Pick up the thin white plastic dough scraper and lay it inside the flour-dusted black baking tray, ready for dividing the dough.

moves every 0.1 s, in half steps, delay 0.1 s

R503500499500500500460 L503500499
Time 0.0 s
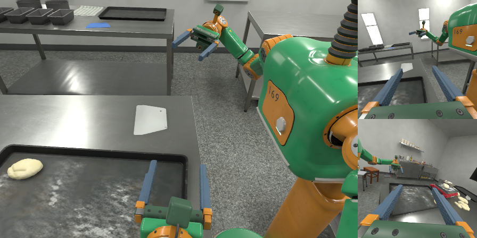C538 R508562404452507412414479546080e573587434 L503584317507516599600501493080e550582257

R489510500498504495460
R469524503493510484460
R448540506489518474500
R434552509483524466500
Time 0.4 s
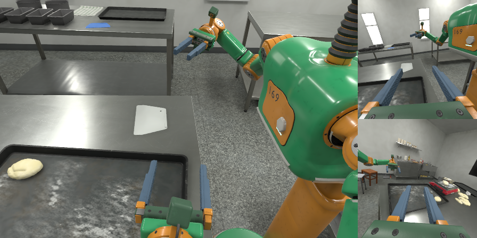C538 R503566404449508415414488550034e573587434 L503584317507516599600501493080e550582257

R428560509478524464500
R429560511473524464500
R435560514471524465500
R442558512468522466500
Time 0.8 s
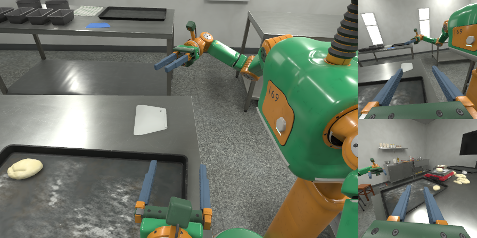C538 R486580407436508423427525564034e570588433 L503584317507516599600501493080e550582257

R448556512464520467500
R454554514463520469500
R462552515463520469500
R468550516465520469500
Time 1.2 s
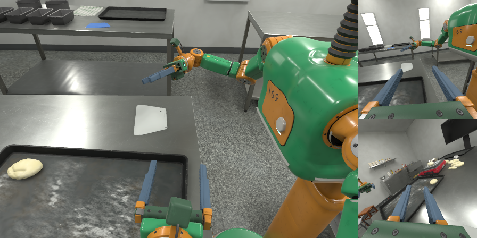C538 R475592410428504431446558560034e565591431 L503584317507516599600501493080e550582257

R475548516467524468500
R483544517467526468500
R491540518471528470500
R495538519474530468500
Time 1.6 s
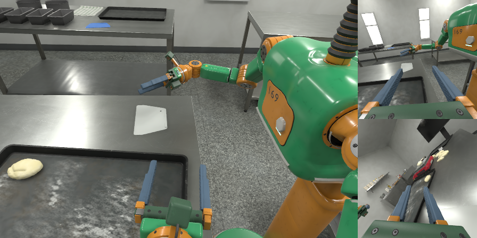C538 R470602413417507444473582550034e568594428 L503584317507516599600501493080e550582257

R497534518476534467500
R501532520480536469500
R507528520481536471500
R509524521483538472500
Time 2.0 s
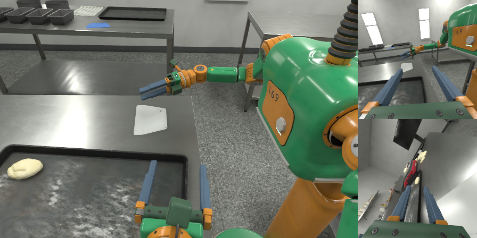C538 R470609417408520465506592538034e575589432 L503584317507516599600501493080e550582257

R506524517482538474500
R504526512481538476500e447384559
R501536513482540474500e435414535
R500548522485544473500
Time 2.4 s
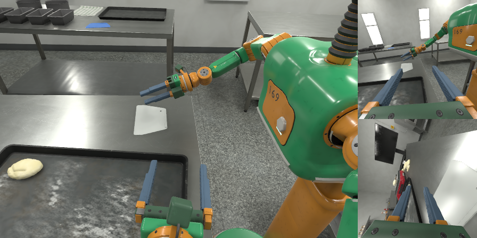C538 R471616420408536488534592518034e567569443 L503584317507516599600501493080e550582257

R501554524487544473500
R502556516487538473500
R502550507488532476500
R501538503489524483500
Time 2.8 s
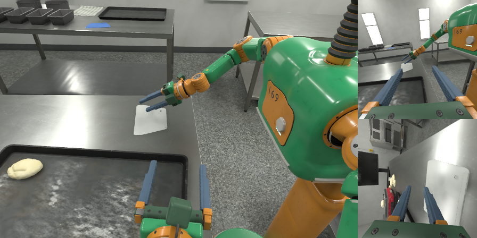C538 R470628424416553510553585497034e561575440 L503584317507516599600501493080e550582257

R502524501493514491500
hold
hold
hold
hold
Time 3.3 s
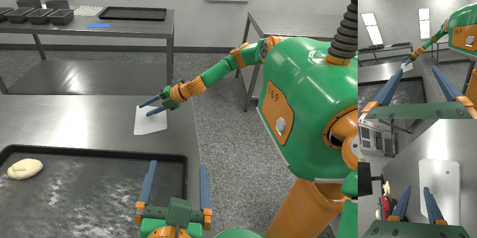C538 R470631424419557513556582491034e560578439 L503584317507516599600501493080e550582257

hold
R504498500
hold
hold
R502502501
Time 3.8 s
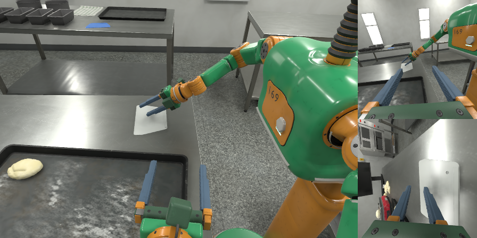C538 R470631424419557513556582491034e560578439 L503584317507516599600501493080e550582257

R502510501
R503518499
R503518499
R503512499
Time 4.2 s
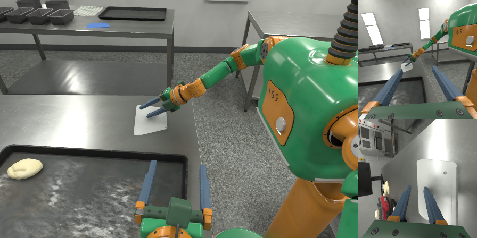C538 R470634424419557513556582491034e561580438 L503584317507516599600501493080e550582257

R502506501501500498500
hold
hold
hold
hold
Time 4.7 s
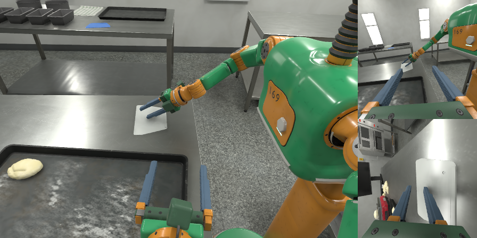C538 R470634424419557514556582491033e560580438 L503584317507515599600501493080e550582257

R511504500498500499500
R519504501
R532504501
R542504501
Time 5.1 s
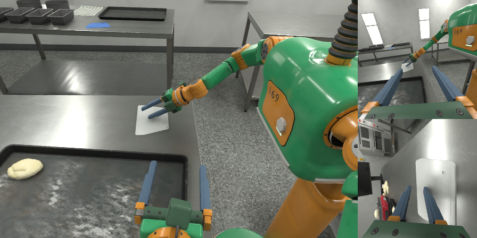C538 R474634424419557513556582491033e562578439 L503584317507515599600501493080e550582257

R557504503
R568504502
R575504501
R578504502
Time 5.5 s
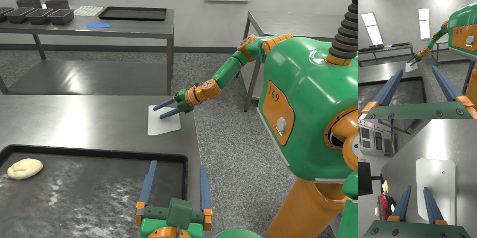C538 R487634424419557513556582491033e567570443 L503584317507515599600501493080e550582257

R579504500
R575504499
R566504502
R555502502
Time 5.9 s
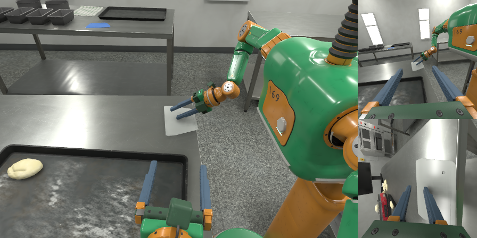C538 R503634424419557513556582491033e564559445 L503584317507515599600501493080e549582257

R542502501
R530504501500500500500
R517504500
hold
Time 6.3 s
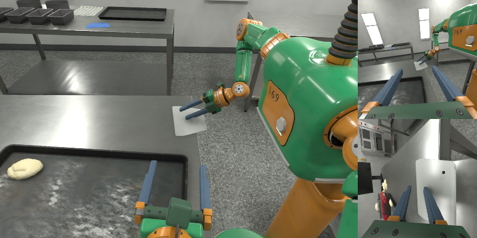C538 R509634424418556513556583491033e563558445 L503584317507515599600501493080e549582257

hold
hold
R503490499
R507480498499500502500
R532474495501500513500
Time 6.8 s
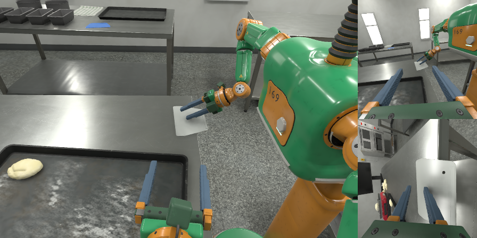C538 R510633424419557513556582490034e560556444 L503584317507516599600501493080e549582257

R560476489504500523500
R581482484506502530500e578552498
R590494483507502533500e589568485
R586506482506500534500e586574471
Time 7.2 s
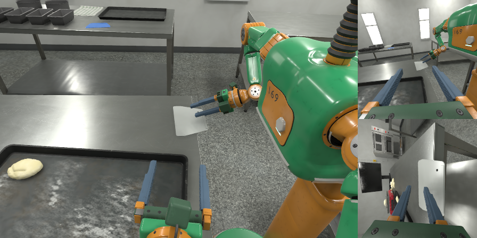C538 R523628422410541516540591493034e574566443 L503584317507516599600501493080e550582257

R574516481504500534500
R548540486505500532500
R516558493506500530500
R474546501505500526500
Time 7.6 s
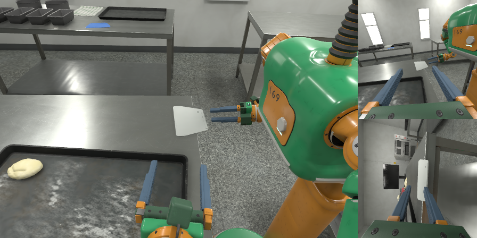C538 R536634420403516517515599497034e589584432 L504584317507516599600501493080e549582257

R443522508504500519500
R444508513503500510500
R460504510502500505500
R481502505501500503500
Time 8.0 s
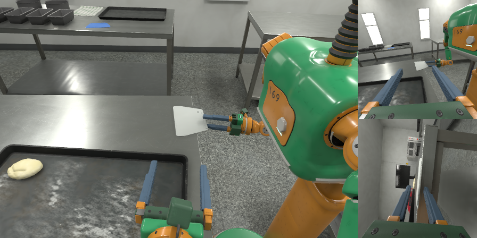C538 R525639421402501517501600499034e585591428 L503584317507516599600501493080e549582257

R496500500
hold
hold
hold
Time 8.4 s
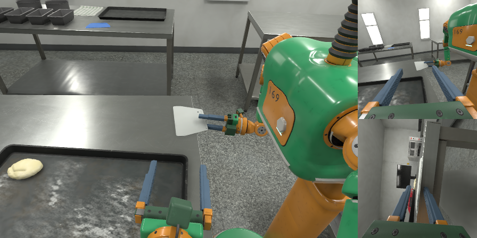C538 R524639421402501518501600500034e585591428 L503584317507516599600501493080e549582257

hold
R502502501
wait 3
R502500501500500500466
hold
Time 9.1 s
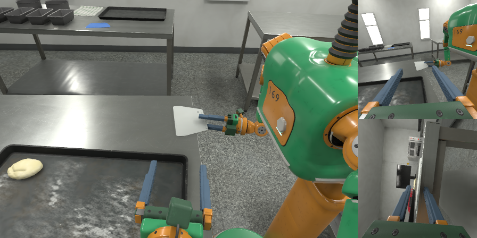C538 R524639421402501517501600500034e585591428 L503584317507516599600501493080e549582257

hold
hold
hold
hold
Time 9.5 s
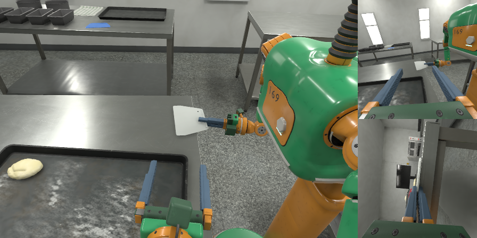C538 R524639422402501517501600500003e585591428 L503584317507516599600501493080e549582257

R501488498
R500464496
R492444486499498491500
R479430471498494482500
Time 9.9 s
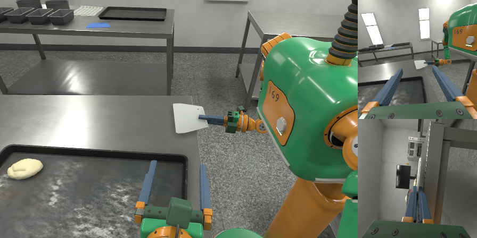C538 R523632420402505517505600499003e584584433 L503584317507515599600501493080e549582257

R473428460499492476500
R472436455499490476500
R479454464500490483500
R492478482
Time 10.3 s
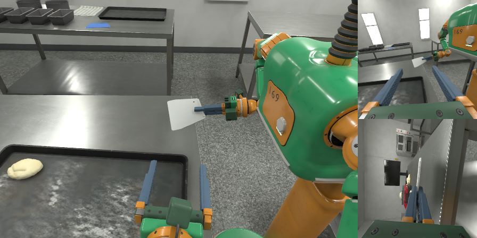C538 R518619411404524511524597499003e576571442 L503584317507515599600501493080e549582257

hold
R502500501499500502500
hold
R486500492501498498500
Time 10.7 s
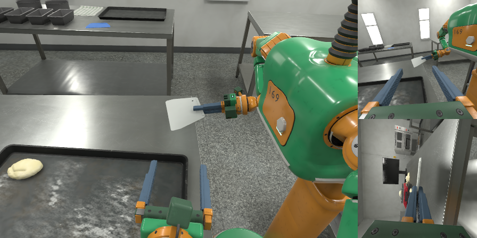C538 R517619411403524511524597499003e576570442 L503584317507516599600501493080e549582257

R457498479501496496500
R434496466500494494500
R420496457501492492500
R415494448502488490500
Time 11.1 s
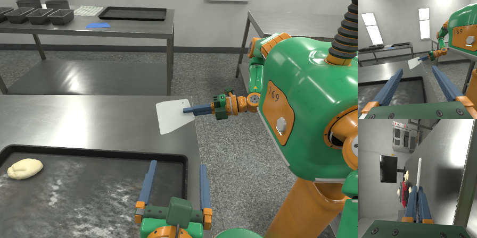C538 R504619404404528507528596501003e574575441 L503584317507516599600501493080e549582257

R416494444502488490500
R420492439502486490500
R424492430502484490500
R437492418502484488500
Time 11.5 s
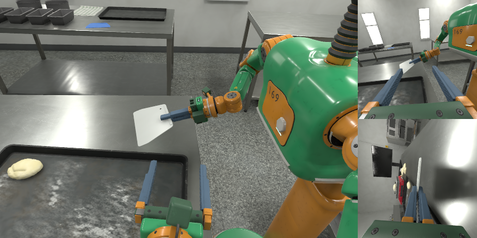C538 R485617391407536499536593506003e567587434 L503584317507516599600501493080e550582257

R457492406502482488500
R473490397504478489500
R483490393505476491500
R486494392505476493500
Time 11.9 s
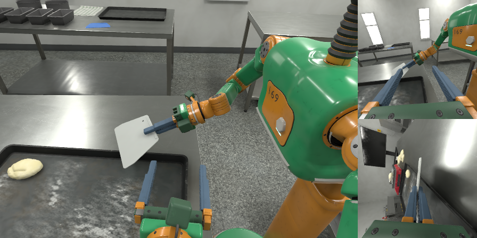C538 R478616369411544488542589515003e554598421 L503584317507516599600501493080e550582257

R483496393505476493500
R478498395504476495500
R476502396506474496500
R476516407505476498500
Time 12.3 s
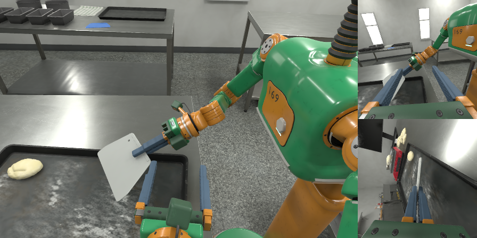C538 R473616346416548475542587527003e543601406 L503584317507516599600501493080e550582257

R481538422503480499500
R488550446503484499500
R499548476
R504534495
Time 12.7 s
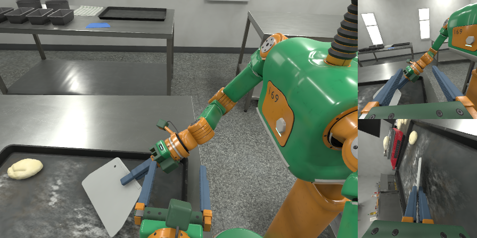C538 R469625333420550467539586533003e540601399 L503584316507515599600501493080e550582257

R504516501
hold
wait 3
R501500503
R500500504
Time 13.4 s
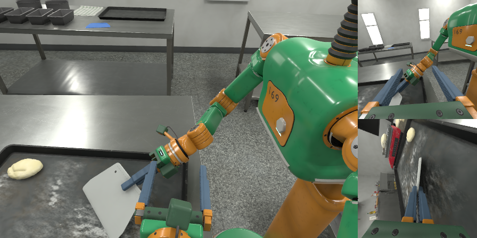C538 R469627333420550467540586533003e541601399 L503584317507515599600501493080e550582257

hold
hold
hold
R509506505498504495540
